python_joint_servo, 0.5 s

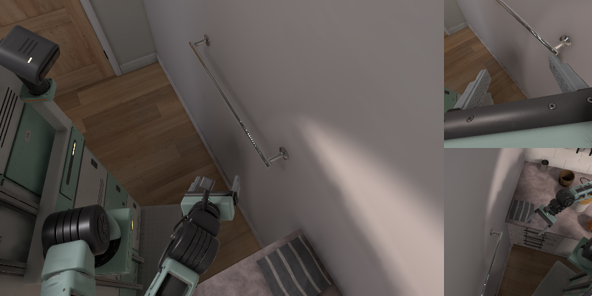R joints 82 71 111 137 139 -37 -41, 562 -23 1332, 23 79 -57, 97 -13 21, 90. Torso joints 891. Camera 562 -289 2031, 2 46 -89, 100 -7 -1
arm.servo_j([1.434, 1.236, 1.929, 2.400, 2.418, -0.641, -0.713])
arm.gripper.move(0.090)
torso.move(0.891)

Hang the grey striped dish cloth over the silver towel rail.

arm.servo_j([1.462, 1.148, 1.575, 2.356, 2.256, -0.425, -0.617])
arm.gripper.move(0.082)
